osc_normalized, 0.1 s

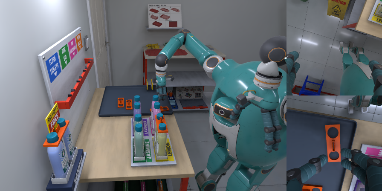R 297 -371 102, -1 0 -100, 4 100 0, 24, tips 0 -21 146, 12 20 146, -12 20 147. L 270 255 316, 0 0 -100, 0 -100 0, 126, tips 0 75 145, 12 -74 147, -12 -74 147. Base. Camera 714 594 676, -27 -84 -47, -95 30 0

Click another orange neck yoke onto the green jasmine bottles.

[-0.004, -0.008, -0.062, 0.000, 0.000, 0.000, 0.61, 0.000, 0.000, 0.000, 0.000, 0.000, 0.000, 0.000, 0.000, 0.000, 0.000, 0.000, 0.000, 0.000, 0.000, 0.000, -1.00, 0.000, 0.000, 0.000, 0.000, 0.000, 0.000, 0.000, 0.000, 0.000, 0.000, 0.000, 0.000]
